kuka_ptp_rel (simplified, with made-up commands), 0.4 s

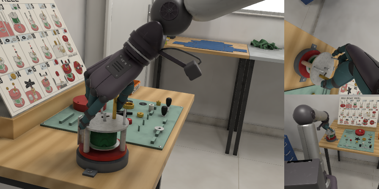R joints -5 19 -14 97 19 28 -76, 601 -65 102, 21 -50 -84, 72 66 -21, 56, tips 15 0 124, 15 95 126, 6 46 63, -10 43 56, -22 42 51. Torso joints 520. Base. Camera 588 554 339, -10 -95 -29, -99 8 8

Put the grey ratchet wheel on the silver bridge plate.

PTP_REL {A1 -1.02, A2 -2.58, A3 -1.22, A4 -4.29, A5 -2.99, A6 6.65, A7 3.07}
GRIP(59.3)
SET_thumb({thumb_x -0.1, thumb_y -4.0, thumb_z 0.0})
SET_index({index_x 0.0, index_y 1.9, index_z -0.1})
SET_middle({middle_x 0.0, middle_y -2.4, middle_z 7.3})
SET_ring({ring_x 0.1, ring_y -2.3, ring_z 6.1})
SET_little({little_x 0.3, little_y -1.2, little_z 4.3})
